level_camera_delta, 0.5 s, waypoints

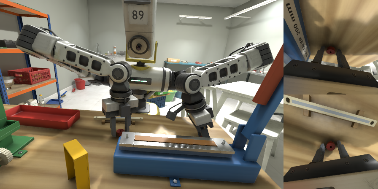R -58 278 413, 1 100 0, 86 -1 50, 40. L 235 277 396, 43 90 -1, 2 0 100, 40. Base. Camera 295, 2 32 95, 100 -7 0

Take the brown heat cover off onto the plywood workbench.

R499420500500502500500 L496419497501500502532 B500500500
